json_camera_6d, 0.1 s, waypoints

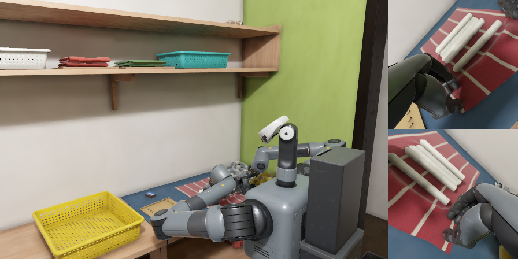R 259 338 1503, 2 98 20, -64 -15 76, 18, tips 17 29 124, 25 64 125, 6 64 125, -14 64 121. L 96 367 1375, 1 98 20, 38 18 -91, 18, tips 17 -30 124, 25 -64 125, 6 -64 124, -14 -62 121. Base. Camera 663, -2 -98 -20
{"right": {"position": [0.259, 0.338, 1.503], "rotation": [-0.770, 0.143, -0.622, -0.638, -0.146, 0.756], "gripper": 0.018, "thumb": [0.017, 0.029, 0.124], "index": [0.025, 0.064, 0.125], "middle": [0.006, 0.064, 0.125], "ring": [-0.014, 0.064, 0.121]}, "left": {"position": [0.096, 0.367, 1.375], "rotation": [0.926, -0.085, 0.368, 0.377, 0.181, -0.908], "gripper": 0.018, "thumb": [0.017, -0.030, 0.124], "index": [0.025, -0.064, 0.125], "middle": [0.006, -0.064, 0.124], "ring": [-0.014, -0.062, 0.121]}, "base": [0.000, 0.000, 0.000]}

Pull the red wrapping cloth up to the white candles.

{"right": {"position": [0.260, 0.338, 1.502], "rotation": [-0.771, 0.143, -0.621, -0.637, -0.141, 0.758], "gripper": 0.043, "thumb": [0.017, 0.017, 0.124], "index": [0.026, 0.077, 0.125], "middle": [0.006, 0.077, 0.125], "ring": [-0.015, 0.076, 0.121]}, "left": {"position": [0.094, 0.367, 1.376], "rotation": [0.926, -0.085, 0.368, 0.377, 0.181, -0.908], "gripper": 0.039, "thumb": [0.017, -0.019, 0.124], "index": [0.026, -0.075, 0.125], "middle": [0.006, -0.075, 0.124], "ring": [-0.015, -0.075, 0.121]}, "base": [0.000, 0.000, 0.000]}
